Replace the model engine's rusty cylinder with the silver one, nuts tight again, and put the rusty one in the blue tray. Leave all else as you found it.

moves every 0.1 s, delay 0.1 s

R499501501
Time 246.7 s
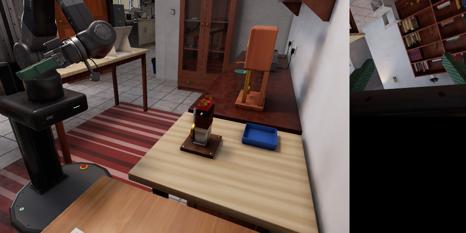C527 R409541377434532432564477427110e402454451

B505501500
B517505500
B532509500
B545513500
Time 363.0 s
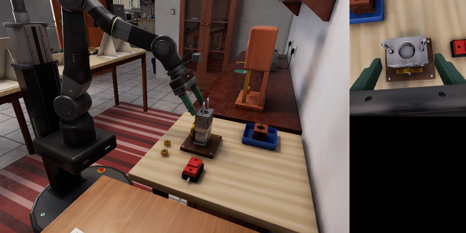C527 R523578419553582478461500408085e415495463

R472494467
R472504460500500500503
R474513457499500500500
R478519457
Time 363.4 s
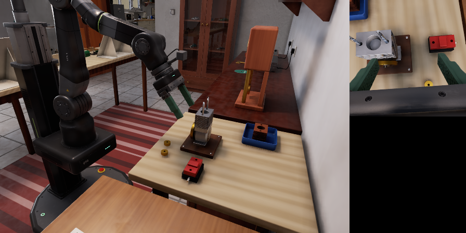C527 R511576404554581478461501408095e408493462

R483526459
R488531462
R495533470499501500500
R501531479
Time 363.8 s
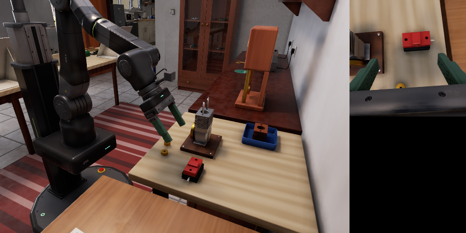C527 R505587388554581477461501408095e412495456

R504525488
R504517494500500499500
R502508499
R500503500
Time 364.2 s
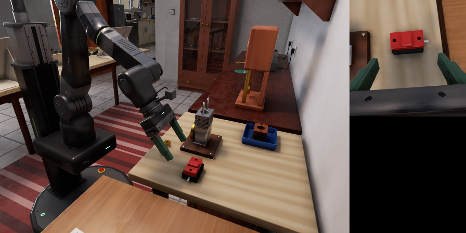C527 R506597383555580477460501408095e420497450

hold
hold
R504507499
R510514497499500501494
R515521495
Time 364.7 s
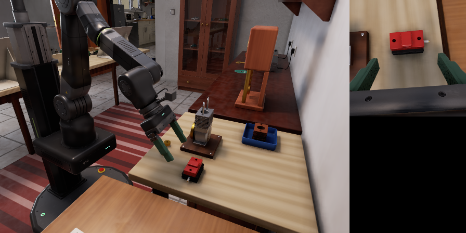C527 R507598383555580477460501408095e421498449

R516524494500500500491
R514522495
R510517496
R507512498
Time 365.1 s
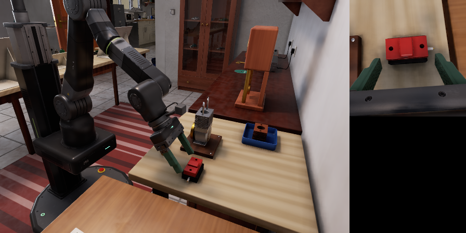C527 R513607380554581477460500408086e430502444

R505509498
R503505499
hold
hold
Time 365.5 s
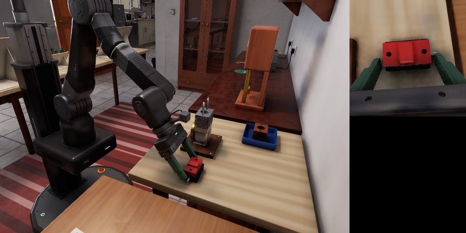C527 R516611379554581477460500408086e434504442

R499500501500500500460
R499501501500500500460
R499501500500500500460
hold
R499500500500500500460
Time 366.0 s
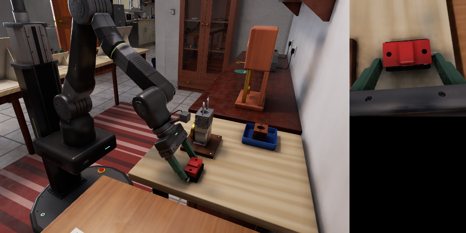C527 R516611379554581477460500408073e434504442

R500500501500500500490
R500500501500500500490
R499500501500500500490
hold
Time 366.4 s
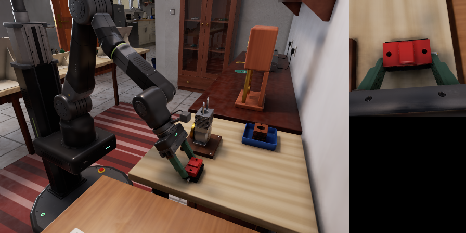C527 R516611379554581477460500408070e434504442

R499500500
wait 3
R499491501
R500481501
R500468502
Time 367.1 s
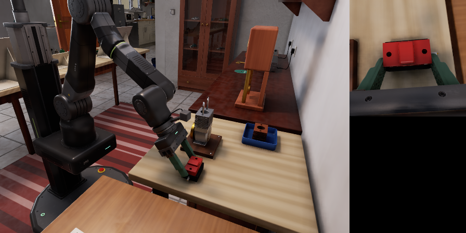C527 R516608379554581477460500408070e433504442

R500459503
R500450506
R501447509
R503447513
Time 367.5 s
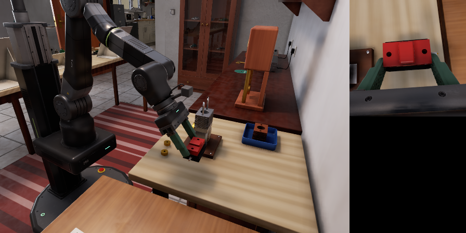C527 R516590381554581477460500408070e425499448

R504448517
R505451524
R506455529
R509462537
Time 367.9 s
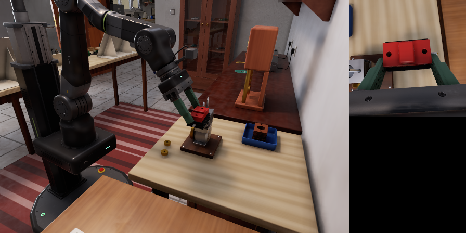C527 R518568389554581477460500408070e417496455

R511469543
R512481548
R512493549
R510506542
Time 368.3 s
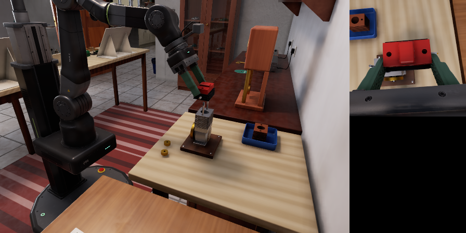C527 R524557407553581476460499408070e412494461

R507515531
R503518517
R501515506
R499509500
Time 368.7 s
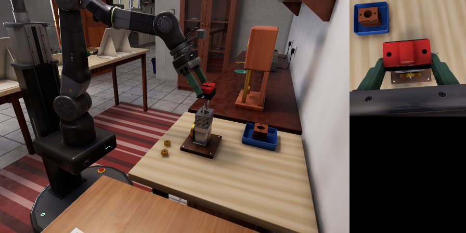C527 R527563418554581476460499408070e412494464

hold
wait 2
R499501500
R499502500
R499504500
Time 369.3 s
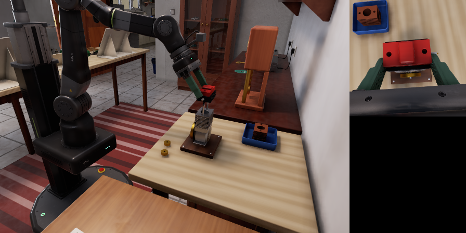C527 R527564418554581477460500408070e412494464

R499505500
R499505500
R499505500
R499506501
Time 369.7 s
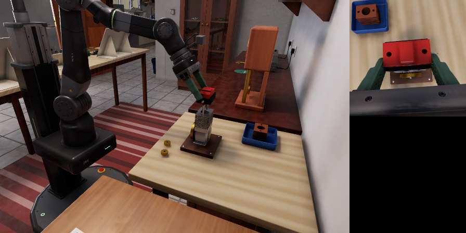C527 R527566418554581477460500408070e413494464

R499506501
R499506500
R499506500
R499506500
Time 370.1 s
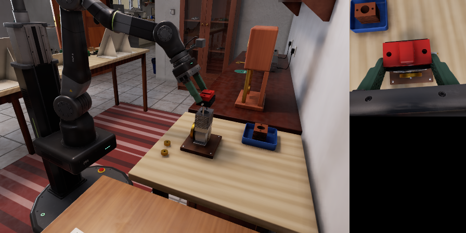C527 R527569418554581477460500408070e414494464

R499505500
R499505500
R499505500
R499506500
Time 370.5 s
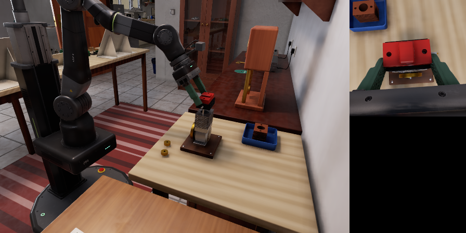C527 R527571418554581477460500408070e414494463

R498506500
R498506500
R499505500
R499505500
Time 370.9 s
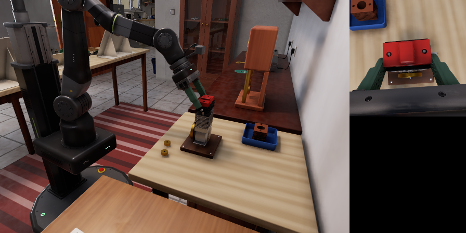C527 R527574418554581477460500408070e415495463

R499505500
R499505501
R499506501
R499505500
